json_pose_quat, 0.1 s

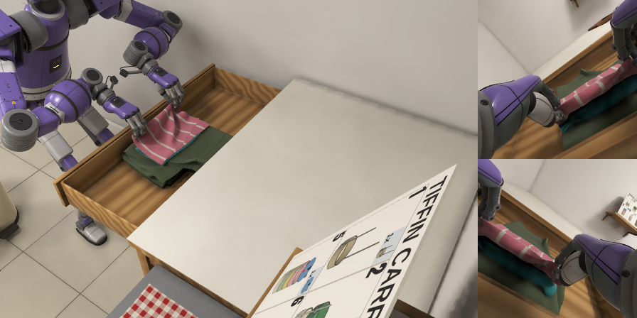R 459 -37 809, 34 1 -94, 94 0 34, 0, tips 17 47 121, 21 60 125, 3 58 124, -13 55 122. L 458 142 810, 34 1 -94, -94 0 -34, 0, tips 16 -43 122, 21 -57 125, 5 -55 125, -13 -51 122. Base. Camera 1400 -783 1744, -43 59 -68, 83 56 -3
{"right": {"position": [0.459, -0.037, 0.809], "rotation": [0.120, 0.697, 0.696, 0.125], "gripper": 0.000, "thumb": [0.017, 0.047, 0.121], "index": [0.021, 0.060, 0.125], "middle": [0.003, 0.058, 0.124], "ring": [-0.013, 0.055, 0.122]}, "left": {"position": [0.458, 0.142, 0.810], "rotation": [0.124, -0.696, 0.697, -0.118], "gripper": 0.000, "thumb": [0.016, -0.043, 0.122], "index": [0.021, -0.057, 0.125], "middle": [0.005, -0.055, 0.125], "ring": [-0.013, -0.051, 0.122]}, "base": [0.000, 0.000, 0.000]}

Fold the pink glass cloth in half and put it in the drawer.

{"right": {"position": [0.454, -0.038, 0.800], "rotation": [0.111, 0.698, 0.699, 0.110], "thumb": [0.019, 0.065, 0.111], "index": [0.020, 0.042, 0.118], "middle": [0.004, 0.052, 0.121], "ring": [-0.013, 0.056, 0.122]}, "left": {"position": [0.454, 0.141, 0.800], "rotation": [0.111, -0.698, 0.698, -0.112], "thumb": [0.017, -0.053, 0.118], "index": [0.020, -0.049, 0.122], "middle": [0.005, -0.052, 0.123], "ring": [-0.013, -0.052, 0.122]}}
